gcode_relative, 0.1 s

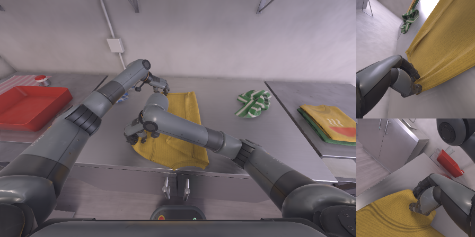R 403 176 18, 0 1 -100, -4 100 1, 15, tips 17 30 124, 25 63 125, 6 60 124, -14 60 121. L 747 100 19, 30 -3 -95, -6 100 -6, 12, tips 17 -30 124, 25 -61 124, 6 -58 125, -14 -59 121. Base. Head 0 49. Camera 127 0 484, 66 0 -75, 0 -100 0

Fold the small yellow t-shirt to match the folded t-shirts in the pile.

T1 G91 G1 X0.1 Y-1.5 Z0.0 A0.0 B0.0 C0.0 S5.6
T1 M100 (thumb) 0.1 1.3 0.0
T1 M100 (index) -0.1 -1.2 0.0
T1 M100 (middle) 0.0 -1.5 0.0
T1 M100 (ring) 0.1 -1.5 0.0
T2 G91 G1 X0.4 Y-0.6 Z-0.8 A0.0 B0.0 C0.0 S4.4
T2 M100 (thumb) 0.0 -1.3 0.0
T2 M100 (index) -0.1 2.5 -0.7
T2 M100 (middle) 0.0 1.5 0.0
T2 M100 (ring) 0.1 1.5 0.0
